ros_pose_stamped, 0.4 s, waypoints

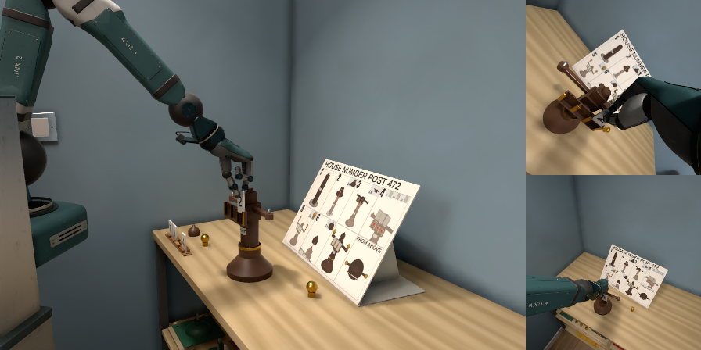R 302 -399 1053, -7 -13 -99, 65 -76 5, 0, tips 15 40 124, 16 55 125, 6 45 63. Base. Camera -612 -610 1278, 97 16 -19, 17 -99 0
pose: {position: {x: 0.3016, y: -0.3986, z: 1.0526}, orientation: {x: 0.937, y: 0.342, z: -0.058, w: 0.049}}
gripper: {position: 0.0000}
thumb: {thumb_x: 0.0154, thumb_y: 0.0399, thumb_z: 0.1244}
index: {index_x: 0.0162, index_y: 0.0551, index_z: 0.1253}
middle: {middle_x: 0.0064, middle_y: 0.0451, middle_z: 0.0628}
base: {forward: 0.0000, left: 0.0000, turn_left: 0.000}

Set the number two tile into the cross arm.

pose: {position: {x: 0.2998, y: -0.3989, z: 1.0451}, orientation: {x: 0.937, y: 0.341, z: -0.058, w: 0.056}}
thumb: {thumb_x: 0.0162, thumb_y: 0.0480, thumb_z: 0.1217}
index: {index_x: 0.0174, index_y: 0.0467, index_z: 0.1224}
middle: {middle_x: 0.0064, middle_y: 0.0451, middle_z: 0.0626}
